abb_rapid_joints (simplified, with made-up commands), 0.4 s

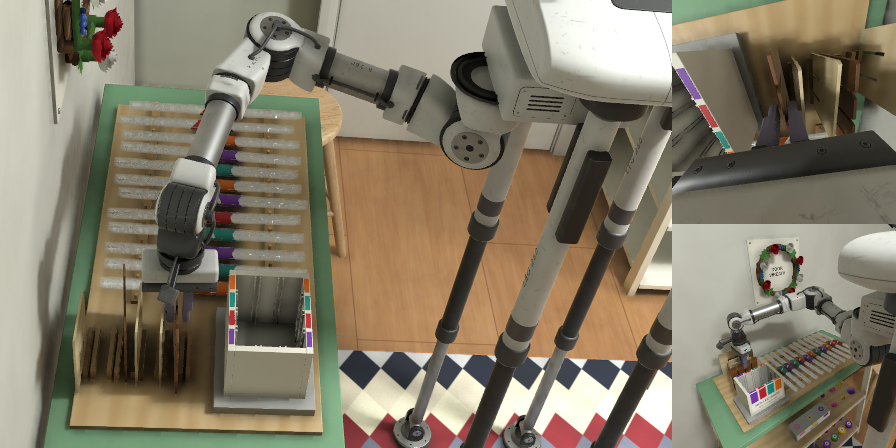R joints 22 101 -98 99 -81 81 -19, 708 235 128, 0 0 -100, 100 6 0, 13. Torso joints 642. Base. Camera 688 1304 1366, -13 -71 -69, -99 6 13
MoveAbsJ [21.9,100.6,-98.0,98.5,-80.7,80.8,-18.5], v10, fine, tool0;
g_MoveTo 12.9;
Set_torso [642.2];
Set_base [0.0,0.0,0.0];

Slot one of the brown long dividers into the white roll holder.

g_MoveTo 0.0;
Set_base [-0.1,-0.1,0.0];
